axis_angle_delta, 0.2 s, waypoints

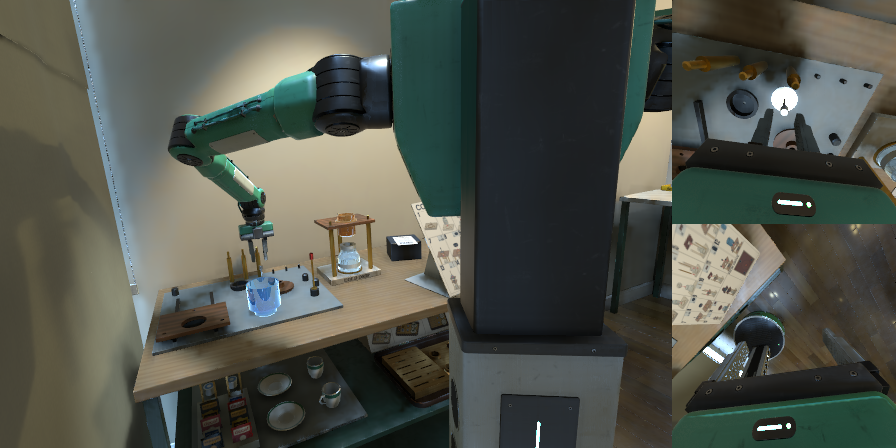R 480 -367 472, 0 0 -100, 0 -100 0, 110. L 524 637 99, -1 0 -100, 51 -86 0, 32. Base. Camera -578 164 461, 96 17 -22, 16 -98 -7

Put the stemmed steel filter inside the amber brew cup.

right position: 0.0 0.0 0.0; rotation: 0.50 -0.87 -0.02 0.1
left position: 0.0 -0.1 -0.9
